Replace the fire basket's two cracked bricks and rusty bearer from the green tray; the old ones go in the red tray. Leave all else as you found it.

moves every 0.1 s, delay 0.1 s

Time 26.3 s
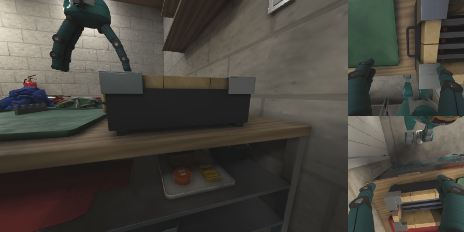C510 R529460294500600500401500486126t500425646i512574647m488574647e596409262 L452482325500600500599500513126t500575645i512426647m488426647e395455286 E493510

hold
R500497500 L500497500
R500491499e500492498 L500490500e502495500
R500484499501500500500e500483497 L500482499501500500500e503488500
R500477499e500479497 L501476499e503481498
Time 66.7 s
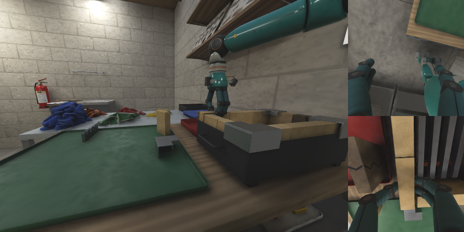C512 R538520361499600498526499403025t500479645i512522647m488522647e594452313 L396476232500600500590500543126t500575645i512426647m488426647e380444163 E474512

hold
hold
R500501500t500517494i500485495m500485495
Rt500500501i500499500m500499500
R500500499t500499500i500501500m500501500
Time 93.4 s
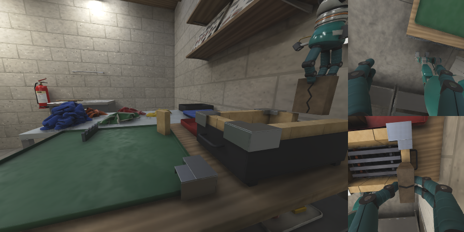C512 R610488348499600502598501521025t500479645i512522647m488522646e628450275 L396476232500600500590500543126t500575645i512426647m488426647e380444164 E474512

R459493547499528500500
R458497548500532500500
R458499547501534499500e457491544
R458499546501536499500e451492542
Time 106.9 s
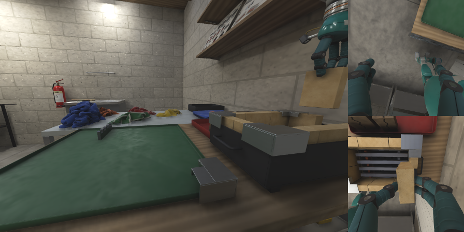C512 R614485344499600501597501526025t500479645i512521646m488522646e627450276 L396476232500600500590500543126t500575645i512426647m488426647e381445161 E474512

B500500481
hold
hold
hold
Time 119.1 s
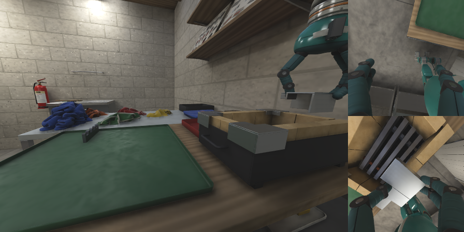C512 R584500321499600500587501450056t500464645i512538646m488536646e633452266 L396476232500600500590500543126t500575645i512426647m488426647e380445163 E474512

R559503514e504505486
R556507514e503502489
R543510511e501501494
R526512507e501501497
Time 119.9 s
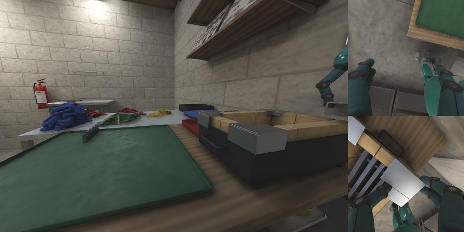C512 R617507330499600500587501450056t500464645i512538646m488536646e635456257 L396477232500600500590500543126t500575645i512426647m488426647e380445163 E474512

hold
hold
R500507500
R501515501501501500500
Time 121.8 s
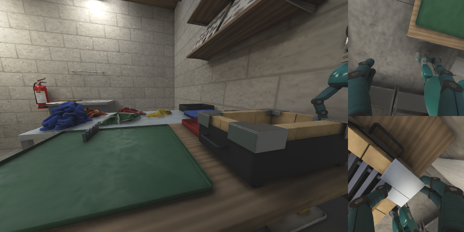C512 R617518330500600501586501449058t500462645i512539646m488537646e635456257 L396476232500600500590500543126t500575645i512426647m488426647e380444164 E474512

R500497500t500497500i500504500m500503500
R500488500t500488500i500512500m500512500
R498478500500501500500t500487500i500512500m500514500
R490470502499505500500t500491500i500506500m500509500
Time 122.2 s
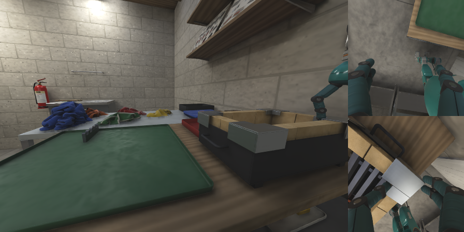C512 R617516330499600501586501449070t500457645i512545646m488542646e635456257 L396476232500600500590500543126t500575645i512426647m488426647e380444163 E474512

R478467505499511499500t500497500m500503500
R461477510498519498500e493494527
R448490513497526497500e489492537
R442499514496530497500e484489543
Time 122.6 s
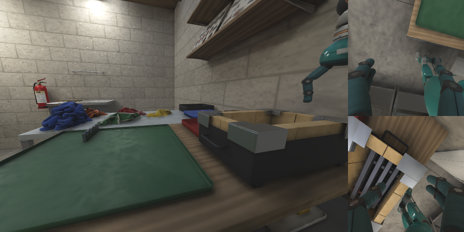C512 R608504332501600500576499435086t500448645i512551646m488551646e633453263 L396476232500600500590500543126t500575645i512426647m488426647e380445164 E474512

R443505514496530498500e480489543
R448512513497528499500
R457518510497523499500
R472518506498516500500
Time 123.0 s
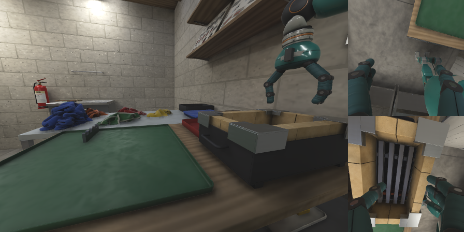C512 R583506338503600493541492409086t500448645i512551646m488551646e625449282 L396476232500600500590500543126t500575645i512426647m488426647e380444164 E474512

R488516503499509500500
R497508501
hold
R500500500
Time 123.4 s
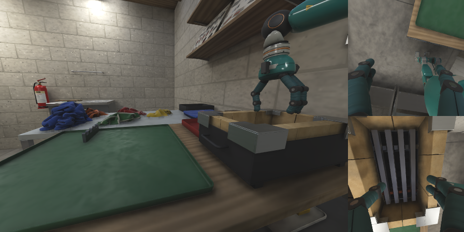C512 R575512340503599490526489404086t500448645i512551646m488551646e621448288 L396476232500600500590500543126t500575645i512426647m488426647e380444163 E474512

hold
R500501500t500506500i500495500m500495500
R500504500t500514500i500488500m500488500
R500508500i500488500m500488500
R500510500t500507500i500488500m500488500
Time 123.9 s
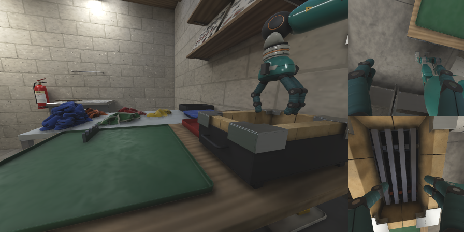C512 R575513340502599490526490404070t500457645i512544646m488544647e621448288 L396476232500600500590500543126t500575645i512426647m488426647e380445163 E474512

R500510500t500503500i500488500m500488500
R500509500t500509500i500488500m500488500
R500509500t500511500i500488500m500488500
R501509500t500512500i500488500m500488500
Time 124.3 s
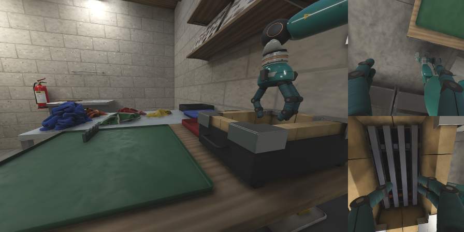C512 R575517340502599490526490404047t500466645i512530647m488530647e621449288 L396476232500600500590500543126t500575645i512426647m488426647e380445163 E474512

R501510500t500512500i500494500m500494500
R500510500500501501500t500507500i500495500m500495500
R500509500t500505500i500496500m500496500
R500509500t500503499i500497499m500497499
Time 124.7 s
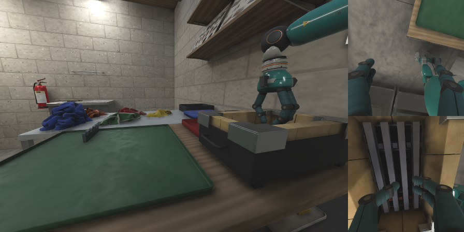C512 R575522340502599490526490404026t500478645i512521647m488521647e621449289 L396476232500600500590500543126t500575645i512426647m488426647e380444163 E474512

R500510500t500514495i500489496m500489496
R500510500t500505499i500496499m500496499
R500509500t500511496i500491497m500491497
R500509500t500494503i500505502m500505502
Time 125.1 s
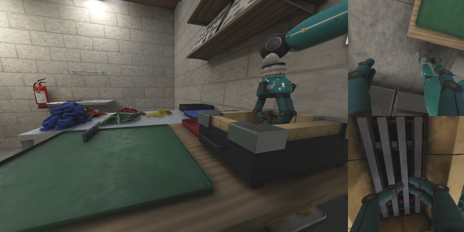C512 R575526340502599490525490404010t500487643i512514644m488514645e620450290 L396476232500600500590500543126t500575645i512426647m488426647e380444163 E474512

R500510500t500493503
R500510500
R500509500
R500509500
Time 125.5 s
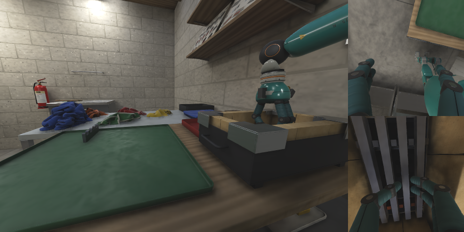C512 R575530340501599490525490404019t500481645i512518646m488518646e620450290 L396476232500600500590500543126t500575645i512426647m488426647e380444163 E474512

R500509500
R500508500
R500508500
R500506501
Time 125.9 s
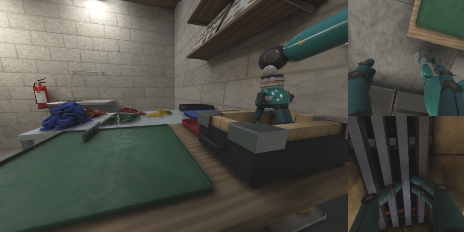C512 R575534340502599490525490404018t500483645i512518646m488518646e619451291 L396476232500600500590500543126t500575645i512426647m488426647e380445164 E474512

Rt500496501
Rt500495502
Rt500493502
Rt500495502i500497501m500497501
R501506500t500496502i500496501m500496501
R501509500i500496500m500495500
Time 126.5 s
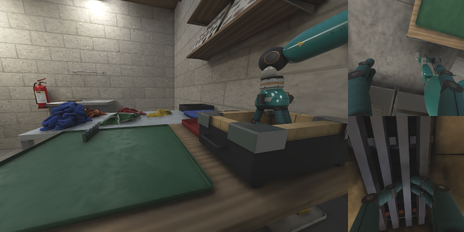C512 R575535340501600491525491404015t500485644i512517647m488517647e619451292 L396476232500600500590500543126t500575645i512426647m488426647e380445164 E474512

Rt500498501i500500499m500499499
Rt500510496i500491496m500490496
Rt500522489i500481492m500481491
Rt500529483i500474488m500473487
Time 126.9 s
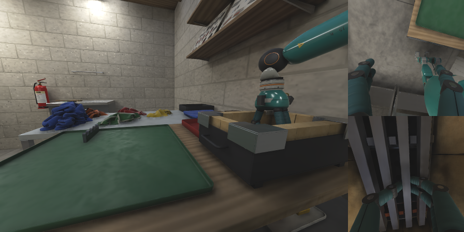C512 R575535340501600490525490404012t500486643i512515646m488515646e619451292 L396476232500600500590500543126t500575645i512426647m488426647e381445164 E474512

hold
hold
R501501500
R501496500
R500490500
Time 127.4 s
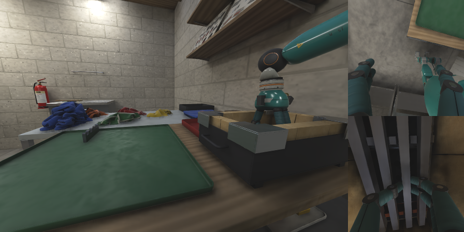C512 R575535340502599490525490404010t500487643i512514646m488514646e619451292 L396476232500600500590500543126t500575645i512426647m488426647e380444164 E474512

R500484500501500500500
R499478500
R499471499
R498462500
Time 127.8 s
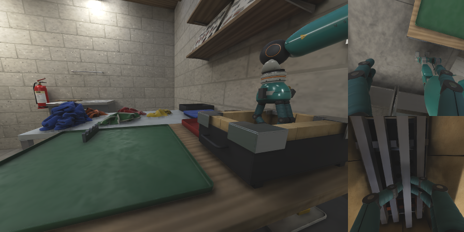C512 R575529340502600490525490404010t500487643i512514646m488514646e620450290 L396476232500600500590500543126t500575645i512426647m488426647e380444163 E474512

R499455500500499500500
R496452500500497500500
R488453500500495500500
R467466500500488500500
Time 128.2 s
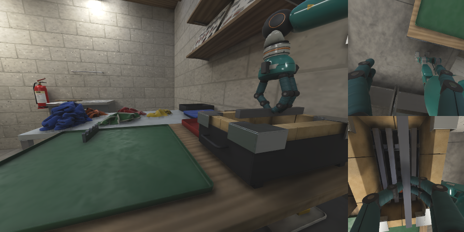C512 R574509340502600491528491405010t500487643i512514646m488514646e621448288 L396476232500600500590500543126t500575645i512426647m488426647e380444163 E474512

R447480501500480500500e473490529
R438491500500475500500
R436494500501473500500
R437499499500471500500
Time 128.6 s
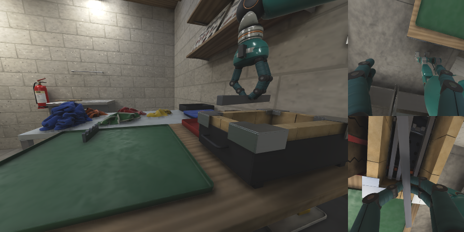C512 R551502339505600492557491418010t500487643i512514646m488514646e611445298 L396476232500600500590500543126t500575645i512426647m488426647e380444163 E474512

R437498500500469501500
R437500500500468501500e450494528
R438502500501468501500e451495523
R440509500501468501500e449500521
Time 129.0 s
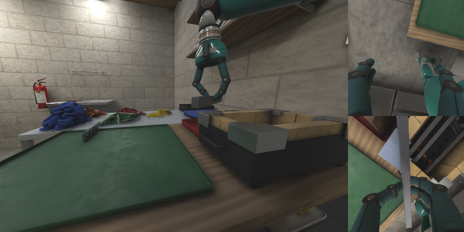C512 R524503339507600495588491453010t500487643i512514646m488514646e591443312 L396476232500600500590500543126t500575645i512426647m488426647e380445163 E474512

R444519500500469501500
R455533499500471501500
R467545500501472501500
R484552500501476501500
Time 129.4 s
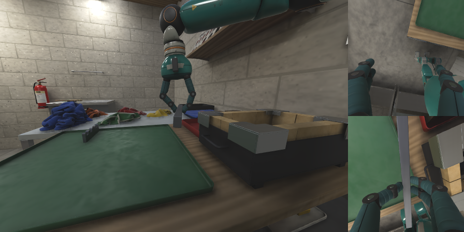C512 R501515339508600499600492498010t500487643i512514646m488514646e570446320 L396476232500600500590500543126t500575645i512426647m488426647e381444163 E474512

R495552500500480501500
R501539500500486501500e497517504
R502523500500492500500e498510502
R500509499e499505501
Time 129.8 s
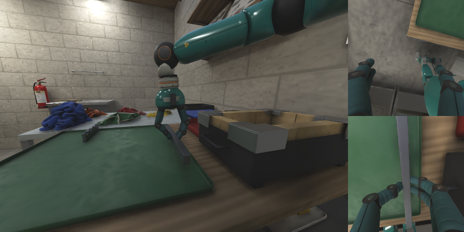C512 R498535340507600502596493525010t500487643i512514646m488514646e565456323 L396476232500600500590500543126t500575645i512426647m488426647e380444163 E474512

Re501500500
R501497500500500501500
Ri500474487
hold
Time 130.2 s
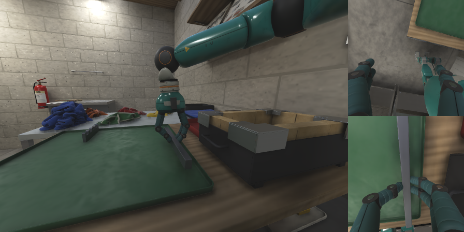C512 R498536340507600502596493527010t500487643i512514646m488514646e565458324 L396476232500600500590500543126t500575645i512426647m488426647e380444163 E474512

hold
hold
R500505499501500500500
R501511498502499500500
R501514497
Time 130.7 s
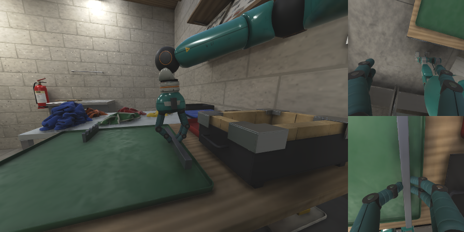C512 R498537340507600502596493527010t500487643i512514646m488514646e565458324 L396476232500600500590500543126t500575645i512426647m488426647e380444163 E474512

R501513498501499500500
R501511499
R500506500501500500500
R500502500
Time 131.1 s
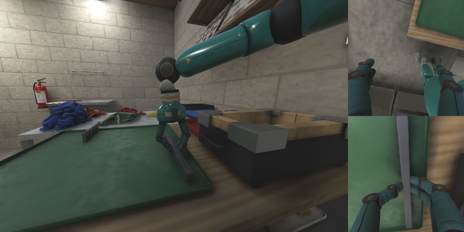C512 R499544339507600504596493528010t500487643i512514646m488514646e564461324 L396476232500600500590500543126t500575645i512426647m488426647e380444163 E474512

hold
hold
R501504500t500515493i500486494m500486494
R501503500t500499500i500499500m500499500
